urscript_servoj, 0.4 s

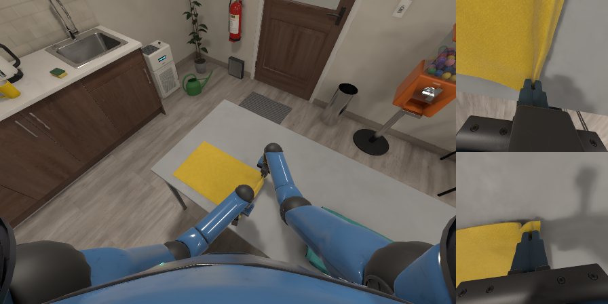R joints -2 24 52 0 -76 -144, 563 -199 841, 0 1 -100, -56 -83 -1, 3. L joints -45 8 76 0 -84 11, 362 -62 841, 0 0 -100, -56 -83 0, 4. Torso joints 826. Base. Head 0 56. Camera 102 0 1740, 56 0 -83, 0 -100 0
servoj([-0.0324, 0.4222, 0.9128, 0.0060, -1.3337, -2.5106]) # right
rq_move(246) # right
servoj([-0.7793, 0.1310, 1.3332, -0.0021, -1.4670, 0.1848]) # left
rq_move(244) # left
set_torso([0.826])
set_base([0.000, 0.000, 0.0000])
set_head([0.0004, 0.9769])

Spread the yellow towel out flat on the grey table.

servoj([-0.0202, 0.4308, 0.8345, 0.0036, -1.2645, -2.5232]) # right
rq_move(254) # right
servoj([-0.7979, 0.1519, 1.2419, 0.0014, -1.3957, 0.2031]) # left
rq_move(251) # left
set_base([0.000, 0.000, -0.0002])
set_head([-0.0015, 0.9782])
